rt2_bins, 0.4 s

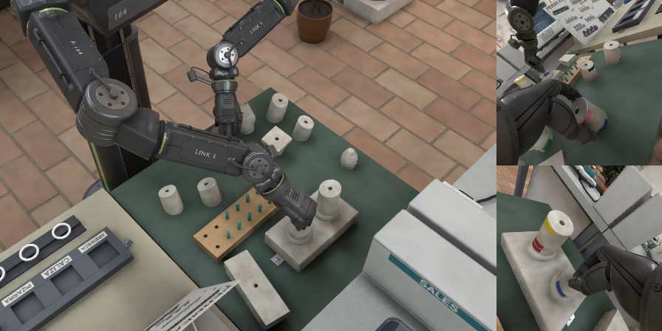R 659 -77 88, 5 2 -100, 94 32 5, 0, tips 15 30 105, 14 46 106, 6 37 53, -8 36 47, -18 35 43. L 335 15 52, 3 -19 -98, -81 56 -14, 61, tips 13 -2 105, 20 -76 106, 6 -76 106, -8 -34 55, -18 -33 50. Base. Camera 998 -637 1067, -42 48 -77, 76 66 0

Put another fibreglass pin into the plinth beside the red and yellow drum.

0 128 128 128 128 128 128 246 128 122 129 127 134 129 128 128 128 128 128 128 128 128 128 128 128 128 128 128 128 105 128 125 128 128 130 128 128 132 128 128 128 128 128 128 128 128 128 128
